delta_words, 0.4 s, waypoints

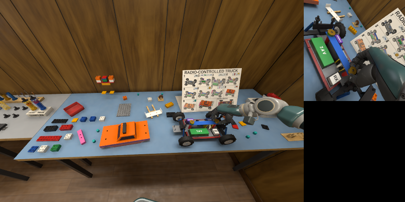R 363 462 343, -1 100 2, -58 -3 81, 16, tips 15 32 124, 23 63 125, 6 63 125, -10 42 56, -22 41 51. Base. Camera 1393, 0 67 74, 100 0 0

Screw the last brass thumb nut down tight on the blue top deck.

R left 1 down 1 away 1 cw 31 close 15t502515496i499492498m500494497r500502499l500501499 B500500500
